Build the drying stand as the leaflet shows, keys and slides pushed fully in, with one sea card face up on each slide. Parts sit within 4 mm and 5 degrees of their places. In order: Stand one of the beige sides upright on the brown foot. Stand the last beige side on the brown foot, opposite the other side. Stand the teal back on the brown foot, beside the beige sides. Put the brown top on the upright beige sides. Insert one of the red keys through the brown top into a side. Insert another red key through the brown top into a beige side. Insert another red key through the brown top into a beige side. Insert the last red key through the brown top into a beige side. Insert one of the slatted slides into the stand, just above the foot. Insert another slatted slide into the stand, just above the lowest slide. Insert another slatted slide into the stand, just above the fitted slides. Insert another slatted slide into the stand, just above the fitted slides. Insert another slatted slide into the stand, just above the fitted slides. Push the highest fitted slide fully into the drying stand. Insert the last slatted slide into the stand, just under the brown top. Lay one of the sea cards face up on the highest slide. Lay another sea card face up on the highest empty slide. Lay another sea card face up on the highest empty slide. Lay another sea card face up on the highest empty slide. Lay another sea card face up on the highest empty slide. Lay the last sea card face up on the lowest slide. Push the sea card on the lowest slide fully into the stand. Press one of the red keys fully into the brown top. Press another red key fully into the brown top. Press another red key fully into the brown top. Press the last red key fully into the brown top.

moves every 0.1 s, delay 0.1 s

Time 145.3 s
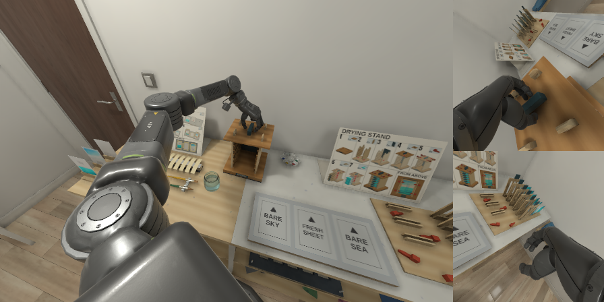C542 R631605248500600500598500519034t514522625i523571625m506571626r490540566l479539560e620546165 L530605408506598520406499534037t514480624i524427626m507428625r490460566l479460559e454557353 E546542

L500478498
L500484498
hold
hold
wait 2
B500499499
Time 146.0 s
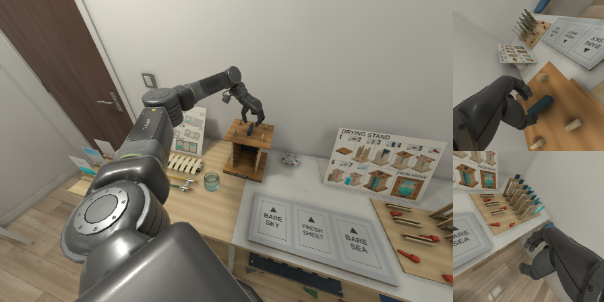C542 R631605248500600500598500519034t514522625i523571625m506571626r490540566l479539560e620546166 L530598408506598520406499534037t514480624i524427626m507428625r490460566l479460559e454553353 E546542

B503495494
B509486484
B516476472
B522466460
B526457450
